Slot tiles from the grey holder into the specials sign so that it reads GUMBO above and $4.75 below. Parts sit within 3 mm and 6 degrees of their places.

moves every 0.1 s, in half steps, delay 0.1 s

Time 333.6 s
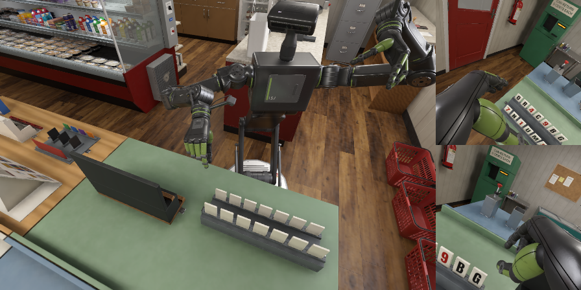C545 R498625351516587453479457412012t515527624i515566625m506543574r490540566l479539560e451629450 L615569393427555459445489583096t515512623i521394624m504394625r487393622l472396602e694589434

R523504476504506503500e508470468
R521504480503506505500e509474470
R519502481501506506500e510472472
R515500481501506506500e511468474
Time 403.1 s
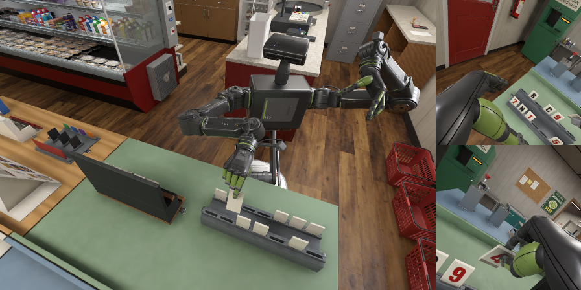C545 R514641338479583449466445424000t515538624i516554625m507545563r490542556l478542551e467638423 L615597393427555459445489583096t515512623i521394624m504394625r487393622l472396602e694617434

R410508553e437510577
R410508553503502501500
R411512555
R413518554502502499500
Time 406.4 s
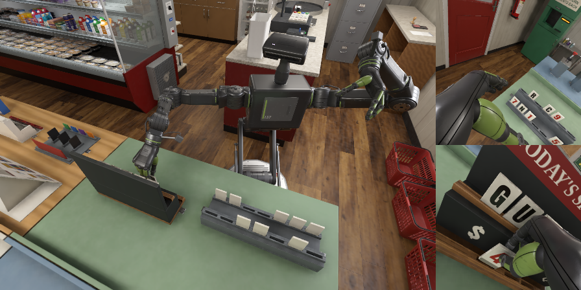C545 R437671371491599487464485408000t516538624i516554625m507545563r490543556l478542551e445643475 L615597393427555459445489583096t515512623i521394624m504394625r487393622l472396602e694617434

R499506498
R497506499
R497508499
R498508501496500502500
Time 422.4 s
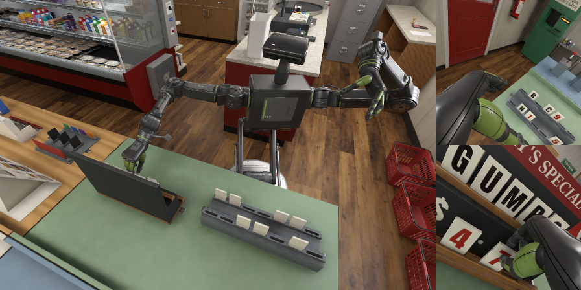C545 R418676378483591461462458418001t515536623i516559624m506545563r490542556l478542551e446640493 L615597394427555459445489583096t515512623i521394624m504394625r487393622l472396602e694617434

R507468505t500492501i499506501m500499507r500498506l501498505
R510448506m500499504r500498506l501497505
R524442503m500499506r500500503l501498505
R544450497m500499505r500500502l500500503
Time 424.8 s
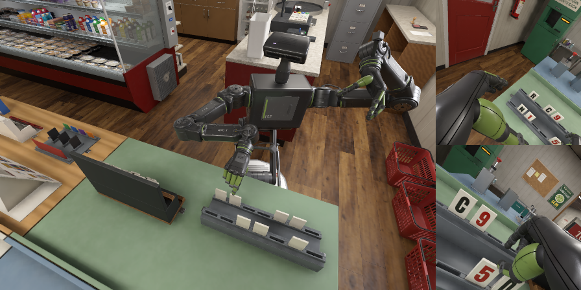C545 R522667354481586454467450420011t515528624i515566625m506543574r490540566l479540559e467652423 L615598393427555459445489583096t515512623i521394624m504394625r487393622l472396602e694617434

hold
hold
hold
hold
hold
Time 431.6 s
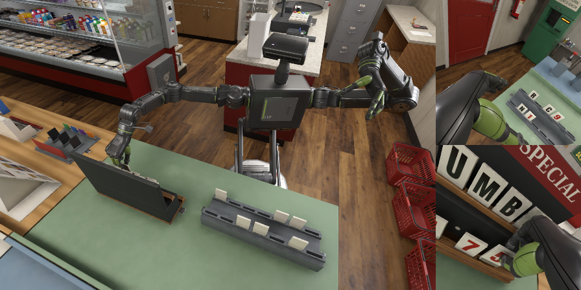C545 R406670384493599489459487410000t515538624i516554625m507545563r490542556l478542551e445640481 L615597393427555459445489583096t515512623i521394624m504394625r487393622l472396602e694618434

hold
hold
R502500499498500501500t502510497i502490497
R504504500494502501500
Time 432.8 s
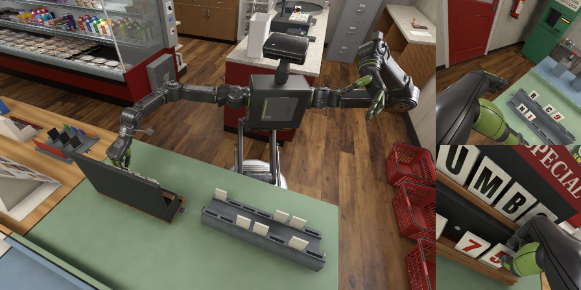C545 R406673383493599486459484410000t516538624i517554626m507545562r490543556l478542551e445639482 L615597394427555459445489583096t515512623i521394624m504394625r487393622l472396602e694618434

hold
hold
hold
hold
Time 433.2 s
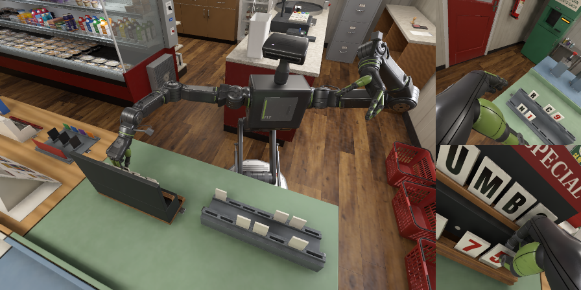C545 R406673383493599486459484410000t516538624i517554626m507545562r490543556l478542551e445639482 L615597393427555459445489583096t515512623i521394624m504394625r487393622l472396602e694618434

R503488501
R503482501
R503486501
R502492499
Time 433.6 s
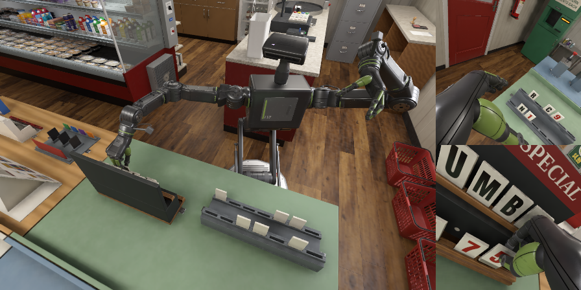C545 R406671383492599486459484410000t516538624i517554626m507545562r490543556l478542551e445639482 L615597393427555459445489583096t515512623i521394624m504394625r487393622l472396602e694618434

hold
hold
hold
R504500503498500501500
R505502502496500500500
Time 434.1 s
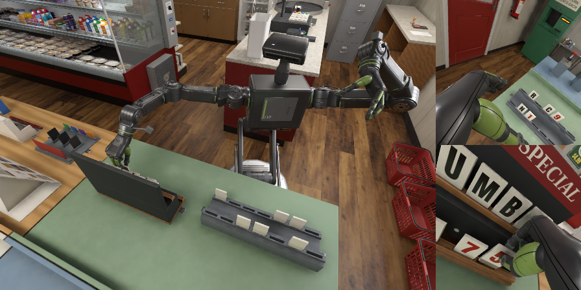C545 R406671383492599486459484410000t516538624i517554626m507545562r490543556l478542551e445639483 L615597393427555459445489583096t515512623i521394624m504394625r487393622l472396602e694618434

R503504501496500500500
R500506500t502510497i501489496
R497508499
R496508497
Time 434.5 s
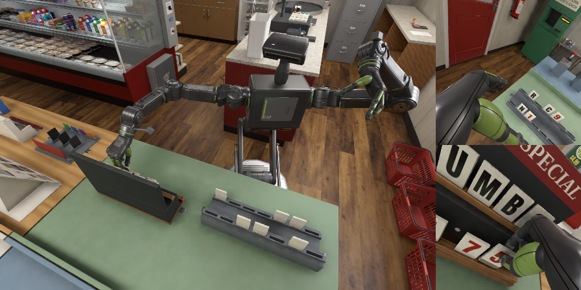C545 R406673383492598484459482411000t516538624i516554626m507545562r490543556l478542551e445639484 L615597393427555459445489583096t515512623i521394624m504394625r487393622l472396602e694618434

R498508496
R500508500496500502500
R503496501500500500500
hold
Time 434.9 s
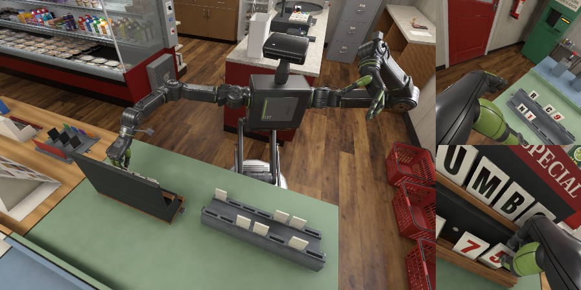C545 R405673383492598483459482411000t516538624i516554626m507545562r490543556l478542551e445639484 L615597394427555459445489583096t515512623i521394624m504394625r487393622l472396602e694618434

hold
hold
R503498501
hold
R503494501
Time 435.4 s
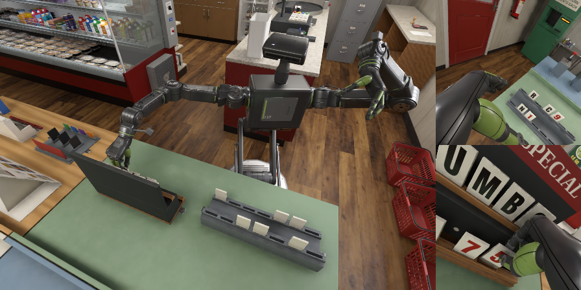C545 R405673382492598483459482411000t516538624i516554626m507545562r490543556l478542551e445639483 L615597393427555459445489583096t515512623i521394624m504394625r487393622l472396602e694618434

R503486501
R502482499
R502488499
hold
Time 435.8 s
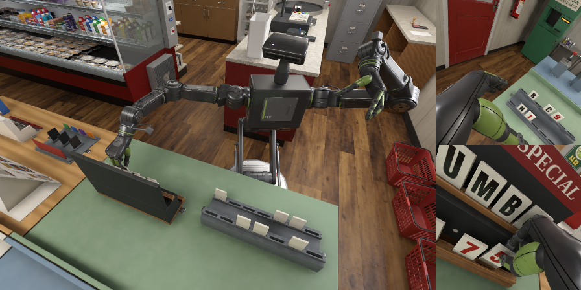C545 R405671382492598483459482411000t516538624i516554626m507545562r490543556l478542551e445639483 L615597393427555459445489583096t515512623i521394624m504394625r487393622l472396602e694618434

R501496502
hold
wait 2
R505498502503496501500
R508500502507490501500
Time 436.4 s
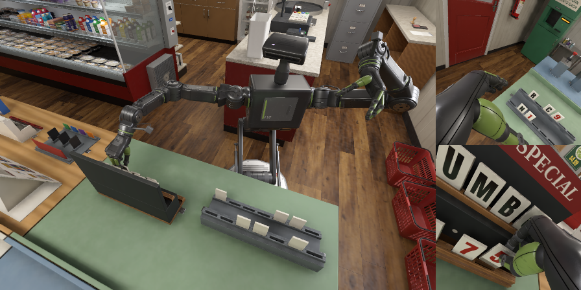C545 R405671383492598484459482411000t516538624i516554626m507545562r490543556l478542551e445639483 L615597393427555459445489583096t515512623i521394624m504394625r487393622l472396602e694618434

R507502501504490500500
R504504500
R502504499
R499506498
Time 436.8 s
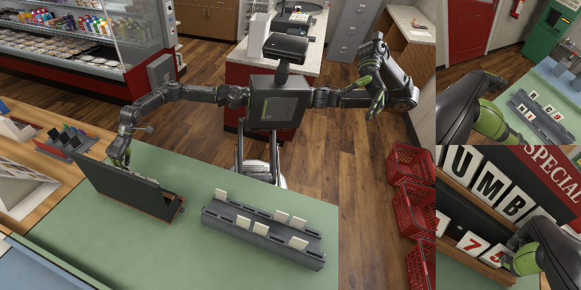C545 R406672383493599486464484408000t516538624i516554626m507545562r490543556l478542551e445639482 L615597393427555459445489583096t515512623i521394624m504394625r487393622l472396602e694618434

R497508499502500499500
R497508499
R500508500493500504500
R504508503481500510500
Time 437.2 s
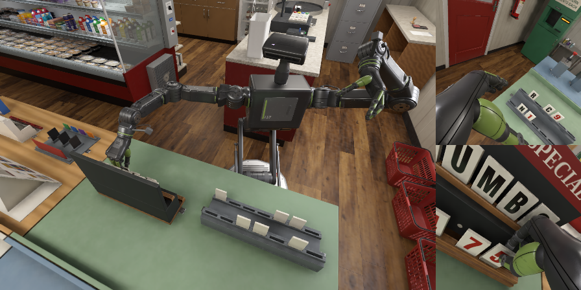C545 R405675382493599484464483408000t516538624i516554626m507545562r490543556l478542551e445639483 L615597393427555459445489583096t515512623i521394624m504394625r487393622l472396602e694618434

R506506506476500511500
R505508504485500506500
R503508501t501510496i502489495
R502506499
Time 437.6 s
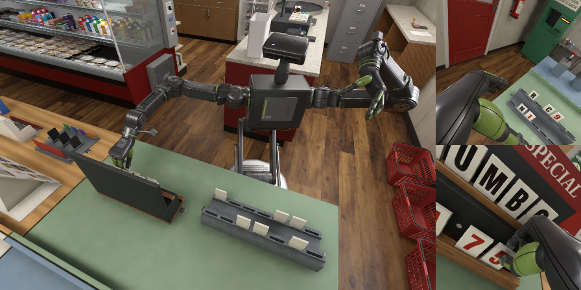C545 R406676383488596474465471411000t516538624i516554626m507545562r490543556l478542551e446636489 L615597394427555459445489583096t515512623i521394624m504394625r487393622l472396602e694618434

hold
hold
R502498499t500509498
hold
hold
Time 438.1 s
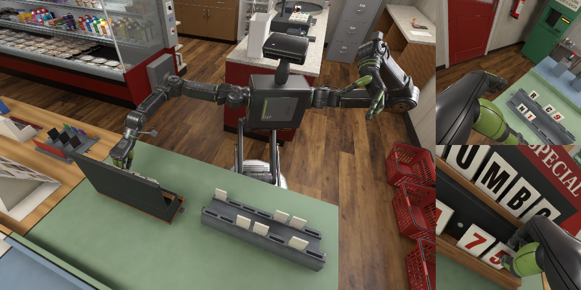C545 R406677383488596474465471411000t516539624i516555625m507545562r490543556l478542551e446636489 L615597394427555459445489583096t515512623i521394624m504394625r487393622l472396602e694617434

hold
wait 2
R501498502495500503500t500506498i501492497
R502498504488500504500t500502499i500498499
R504498503483500507500t500499500i500501500
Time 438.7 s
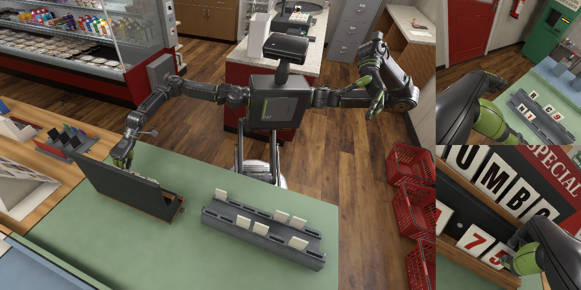C545 R406677383487594470465467412000t515539624i516556625m507545562r490543556l478542551e446635491 L615597393427555459445489583096t515512623i521394624m504394625r487393622l472396602e694617434

R504498503481500508500t500496500i500503500
R504494503483500507500t500494500i499505500m500500501
R504488503485498506500t500489500i499510499m500500502r500498504l500499501
R503470501491498505500t500492500i499508500m500499507r500499504l500498505
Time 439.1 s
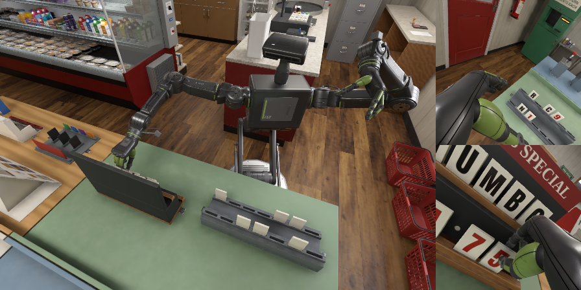C545 R406676383482589458467455417006t515532624i515561625m507545563r490542557l478541551e447633495 L615597393427555459445489583096t515512623i521394624m504394625r487393622l472396602e694618434

R503450501m500499504r500498507l500499504
R502430512t500499500m499499507l500499503
R503420530m499500505r500499505l501498503
R504428554i500499500m500500505r500500502
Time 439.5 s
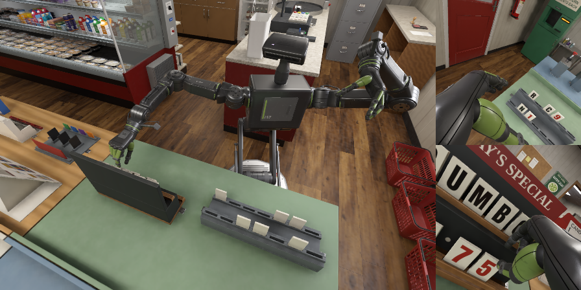C545 R406662386481588457468453418013t515527624i515567625m506543571r490540564l478539556e448631499 L615597393427555459445489583096t515512623i521394624m504394625r487393622l472396602e694618434

R501442574501500497500r500500502l501499502
R501450586m500500502l500500501
R500456589501500497500
R501458586l500501501
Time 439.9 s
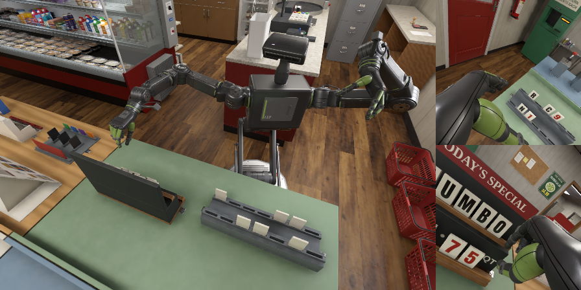C545 R405651404482589457467454418013t515527624i515566625m506543574r490540566l479538558e454629513 L615597394427555459445489583096t515512623i521394624m504394625r487393622l472396602e694618434

R501460581
R502468563502500499500l500501501
R501478540
R501490518
